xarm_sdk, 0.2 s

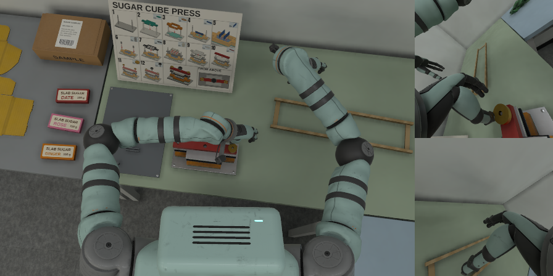R 617 -255 198, 0 0 -100, 44 -90 0, 81, tips 12 -11 103, 20 89 104, 6 90 105. L 414 -71 140, 0 0 -100, -35 94 0, 39, tips 8 -12 104, 20 -64 105, 5 -64 105. Base. Camera 83 21 1234, 29 1 -96, 4 -100 0
right.set_servo_cartesian([616.5, -255.3, 197.9, 179.9, 0.1, 26.1])
right.set_gripper_position(850)
right.move_thumb(12.5, -10.5, 103.1)
right.move_index(19.8, 89.4, 104.2)
right.move_middle(5.5, 89.5, 105.2)
left.set_servo_cartesian([414.3, -70.9, 140.1, 179.8, 0.1, -159.5])
left.set_gripper_position(415)
left.move_thumb(7.9, -12.2, 104.4)
left.move_index(19.7, -64.2, 104.8)
left.move_middle(4.9, -64.1, 105.4)
base.move(0.0, 0.0, 0.0)

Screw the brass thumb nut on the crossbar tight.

right.set_servo_cartesian([616.0, -256.5, 198.0, 179.9, 0.1, 26.2])
right.move_thumb(12.6, -9.9, 103.6)
right.move_index(19.8, 89.4, 104.4)
right.move_middle(5.4, 89.5, 105.1)
left.set_servo_cartesian([398.3, -80.4, 140.5, 179.9, 0.2, -159.4])
left.set_gripper_position(344)
left.move_thumb(13.1, -18.8, 104.5)
left.move_index(19.6, -64.4, 104.8)
base.move(0.2, -0.3, 0.0)
